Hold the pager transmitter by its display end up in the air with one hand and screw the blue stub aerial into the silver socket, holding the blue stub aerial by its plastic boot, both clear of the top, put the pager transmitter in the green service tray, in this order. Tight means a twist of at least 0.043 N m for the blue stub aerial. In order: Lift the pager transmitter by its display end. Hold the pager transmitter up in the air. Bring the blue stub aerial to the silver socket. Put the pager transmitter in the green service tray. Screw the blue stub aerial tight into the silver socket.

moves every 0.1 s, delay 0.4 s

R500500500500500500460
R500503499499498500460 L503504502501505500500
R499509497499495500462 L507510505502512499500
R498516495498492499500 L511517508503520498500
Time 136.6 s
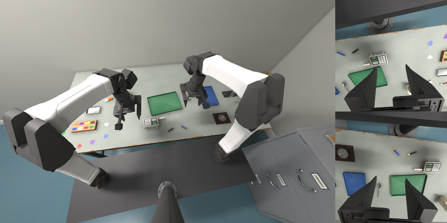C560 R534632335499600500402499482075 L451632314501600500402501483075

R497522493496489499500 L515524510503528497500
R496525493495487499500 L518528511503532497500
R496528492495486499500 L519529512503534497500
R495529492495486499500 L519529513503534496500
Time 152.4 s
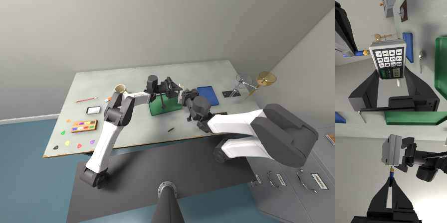C560 R521631357477511597403496477008 L521644372597510520490599499065

hold
R499501501498499500500 L505476497
R507499503494494499500 L510477500506500500500
R516496505488487498500 L516477503508498503500
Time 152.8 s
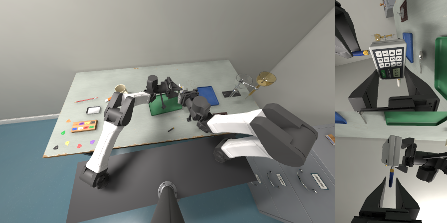C560 R521631357477511597403496477037 L521644372597510520490599498065

R526494506484479497500 L522477506511496505500
R529497503481472496500 L524474507512495507500
R530505499481466492500 L525471507513495508500
R529510495483464489500 L524470507513496509500
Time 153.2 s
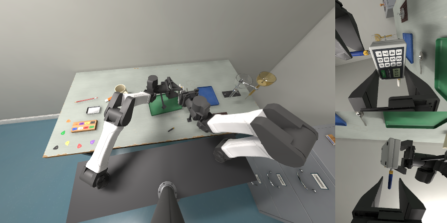C560 R522633357474515596403497475042 L522644372597511520489599498065

R528509495489463487500 L523469505514496509500
R527507495495463485500 L522468503514497509500
R523505494502464484500 L520470500513498510500
R521507492507466482500 L519470498513499511500
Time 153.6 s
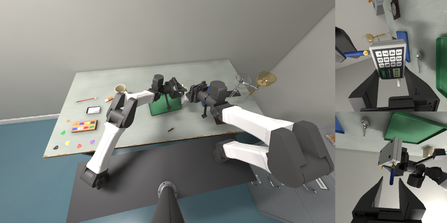C560 R532633358448538576416494446042 L529647373594522527476597504065

R519509488513468481500 L517471496513500511500
R517511485519470480500 L515470495513500511500
R516511487525474481500 L513469494513501512500
R514510489530477483500 L511468493514501512500
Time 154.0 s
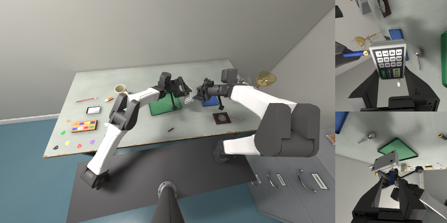C560 R542637355429557542450501414042 L536648373588535533459590512065

R509507489527482489500 L509465495513502509500
R504503491521488494500 L508465497511502505500
R501501495513493498500
hold
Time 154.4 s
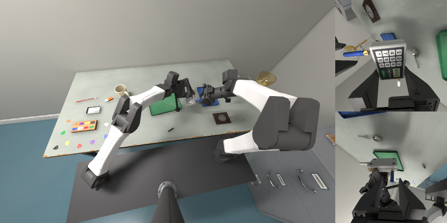C560 R548641351432568528490530405042 L539650369579550537441578520065

L506468503
hold
L506468504506500496500
hold
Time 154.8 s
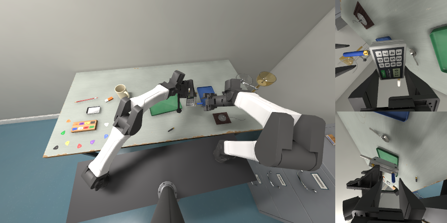C560 R550643348433566535511555417042 L540649367572558539431568526065

hold
R495507498499499502500 L506468504
R491514497497498503500
R492514497
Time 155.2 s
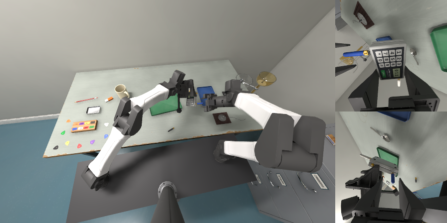C560 R550643348433566535511555418042 L540649366572558539431568527065

hold
hold
hold
R500501500483516509466
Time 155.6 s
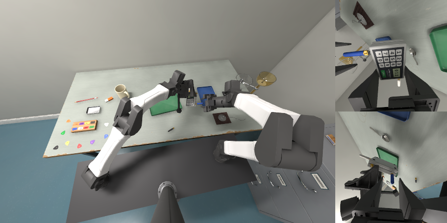C560 R549645347432565534511555417042 L540649366572558539431567526065

R502499501466532517500
R501496503456542522500
R499497501453544523500
R499497502453545523497
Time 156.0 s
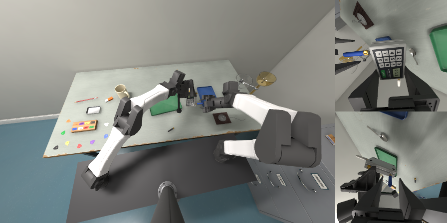C560 R549646347432565533512554417042 L540649366572558539431567526065

R499497503453545524500
R500497504454545524500
R501497505455544523500
R501499505455544522500
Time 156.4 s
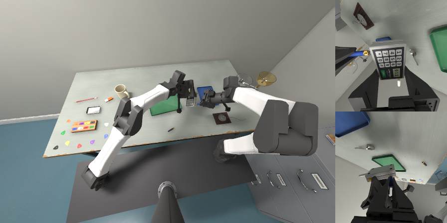C560 R549647347432566533460504408009 L540649366572558539431567526065

R501500504455545522500
R502501504454544521500
R503501505454545522500
R504500505455545522500
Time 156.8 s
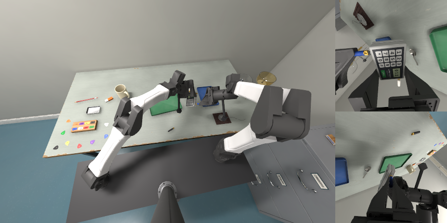C560 R549646346431565532428442462009 L540649366571558539431567526065

R504499505456545521500
R505499505455545521500
R505500505455545521500
R504501504455545520500
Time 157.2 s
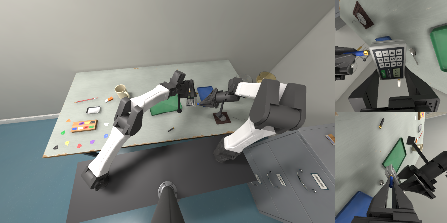C560 R548646346430564532451425543009 L540649366571558539431567526065

R502502503458541518500
R502502501471528511500
R502502500487513504500
hold
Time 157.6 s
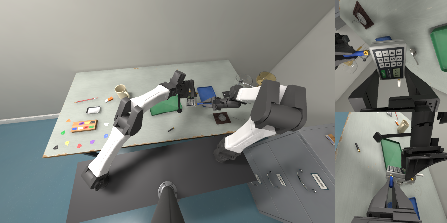C560 R547645347430563532510463593009 L540649366571558540431567526065

hold
R504503500517485490516
R506504500534469481500
R504505501543459477500
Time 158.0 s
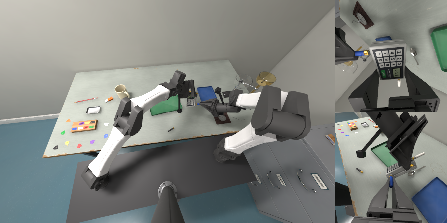C560 R547645347430564533547506588009 L540649366571558540431567526065

R501504501545457477500
R501502502546457477500
R500499502547456476500
R501499502547456476500
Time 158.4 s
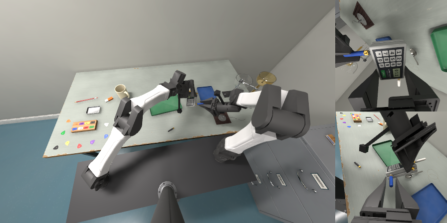C560 R548645347431564533530484594025 L540649366571558539431567526065

R501500501546456476500
R501501499546456477500
R500500498546456478500
R501498501547456477500
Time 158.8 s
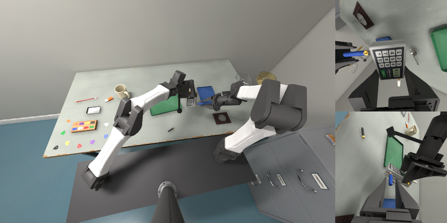C560 R548646347431564534469432566025 L540649366571558539431567526065

R501497504549456477500
R501498503548456477500
R500500501547456477500
R500500500547456477500
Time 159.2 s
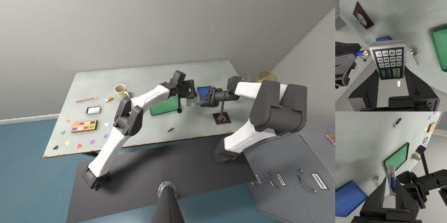C560 R548647346431565532430430492025 L540649366571558539431567526065

R500499500548455477500
R500498500548455476500
R500499500545458477500
R500499500530472485500
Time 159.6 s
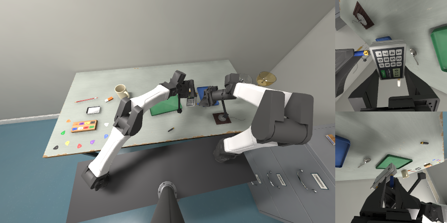C560 R549646347432565533437471428025 L540649366571558539431567526065

R500500500514487493500
hold
hold
R502500500484516508483
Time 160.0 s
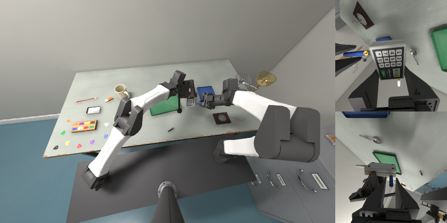C560 R549646347432565533498543410025 L540649366571558539431567526065

R503500500467532517500
R502499502456542522500
R502499502454544523500
R501499502453544522500
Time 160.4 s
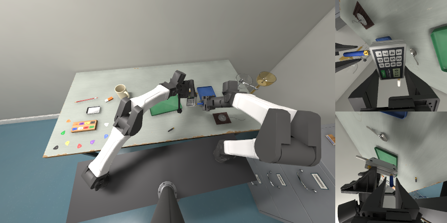C560 R548646348432565533510553416025 L540649366571558539431567526065

R501499502453544522497
R501499502453544522500
R502499502454544522500
R502501501454544522500
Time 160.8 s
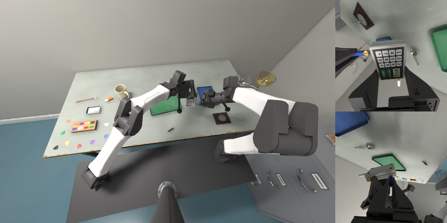C560 R549646347431565533460504408009 L540649366571558539431567526065

R502502501454545522500
R502502501453545522500
R502502501454544522500
R503500502454544522500
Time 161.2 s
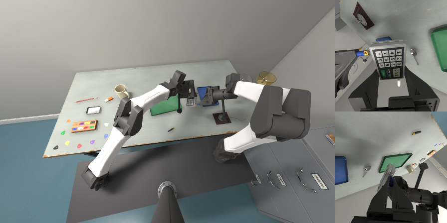C560 R549646346431565532428443460009 L540649366571558539431567526065

R503498502455544522500
R503498503455545522500
R503499502455545522500
R501499502455543521500
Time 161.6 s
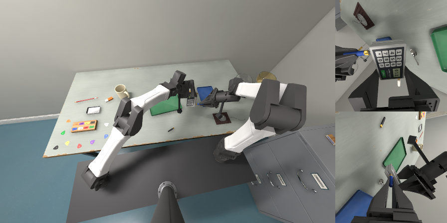C560 R548646346431564533450424541009 L540649366571558539431567526065

R500500501458540519500
R500500501471528513500
hold
hold
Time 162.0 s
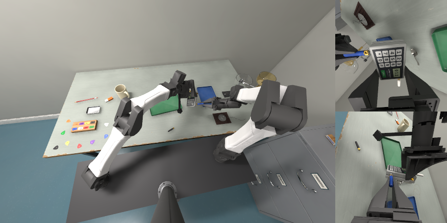C560 R548646346431564533509462592009 L540649366572558539431567526065

hold
R504500501517485491516
R507500502534469483500
R505501502544459478500
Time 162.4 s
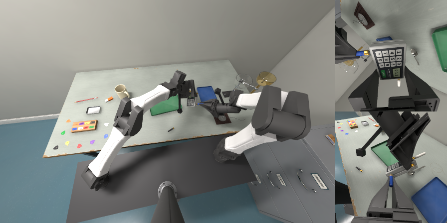C560 R548646347431564533546505588009 L540649366571558539431567526065

R502503501545457477500
R501501500545457477500
R501499501546456476500
R501499502546456477500
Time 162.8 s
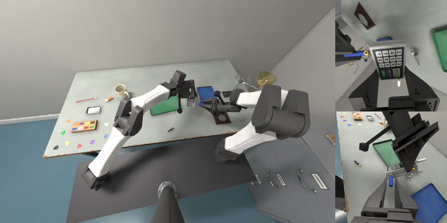C560 R548645346431564533529483594025 L540649366572558539431568527065

R501500502547456477500
R501501500546456477500
R501500499546456477500
R501498502547456477500
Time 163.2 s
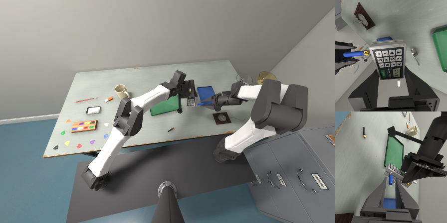C560 R549645346431565533475436572025 L540649366572558539431568527065

R501496505549456477500
R501497504549456477500
R501499501548456477500
R501500500546456477500
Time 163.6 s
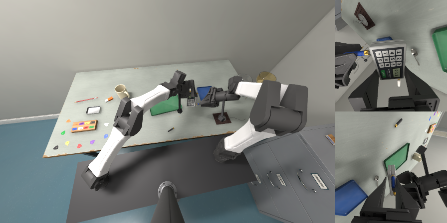C560 R549647345431565532429430490025 L540649366572558539431568527065

R500500500546456477500
R499499500547456477500
R499499500545458478500
R500499500530472485500
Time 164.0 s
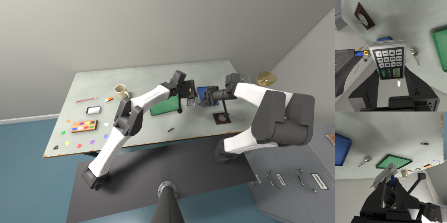C560 R549646347432565533443481420025 L540649366572558539431568527065

R500500500
hold
hold
R502501500484516508483
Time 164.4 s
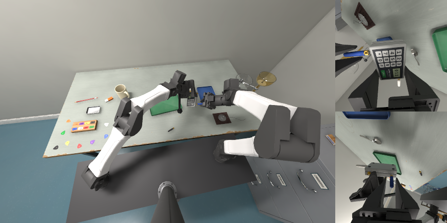C560 R549646347432565533498544410025 L540649366572558539431568527065

R504501500467531516500
R502499502456541521500
R502499502454544522500
R502499502454545522500
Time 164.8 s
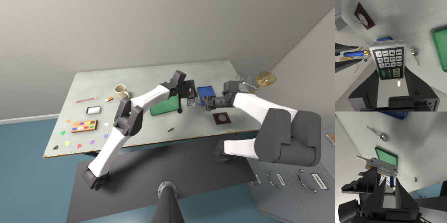C560 R549646347432565533510553416025 L540649366572558539431568527065

R502498503454545522497
R502498504454545522500
R502499504454545522500
R502501503454545522500
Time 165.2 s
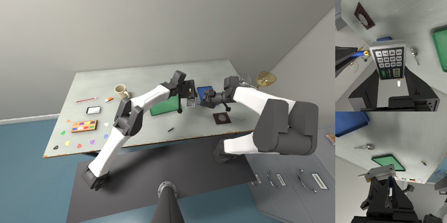C560 R550646347431565532468512406009 L540649366572558539431567526065

R503502503454544521500
R503503503454544521500
R504502503454544521500
R504500503454544521500
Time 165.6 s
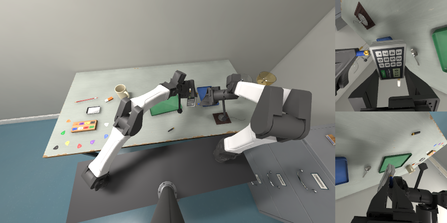C560 R549646346431564532428442461009 L540649366572558539431568526065

R505499504455544521500
R505499504455545521500
R504500504455545521500
R503500502455544520500
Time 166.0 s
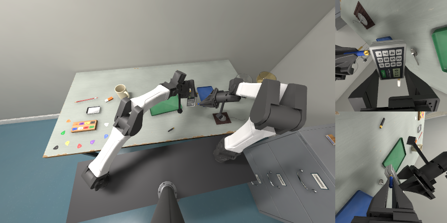C560 R548646346430564533450424542009 L540649366571558540431567526065

R501500501457541519500
R501501500472528513500
R501501500487513505500
hold
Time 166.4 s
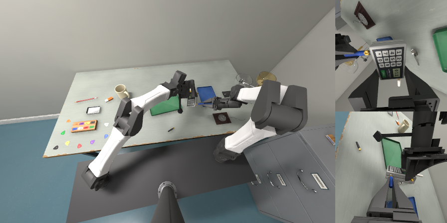C560 R548645346430564533508461592009 L541649366571558540431567526065

hold
R502502500516485491516
R502503501533468482500
R503504502544458477500
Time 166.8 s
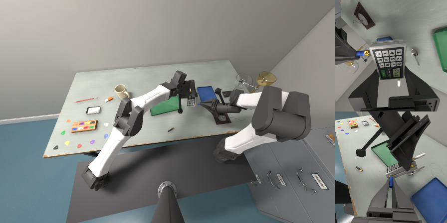C560 R548645347431564533546504589009 L541649366571558540431567526065

R504503502546456477500
R503501501546457477500
R502499502546457477500
R501499502546456477500
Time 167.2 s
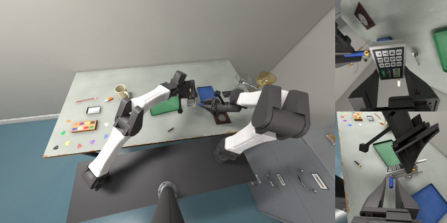C560 R548645346431564533535491593025 L541649366571558539431567526065

R502499502547455477500
R501500500546456477500
R500500498546456477500
R500498501547457477500
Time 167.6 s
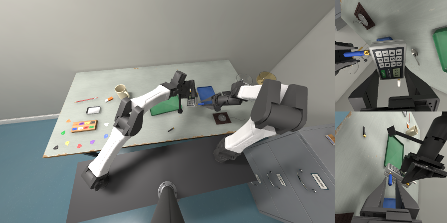C560 R549645346431565533467432565025 L541649366571558539431567526065

R501498504548457478500
R501499503547457478500
R501501501546456477500
R500500500546456477500
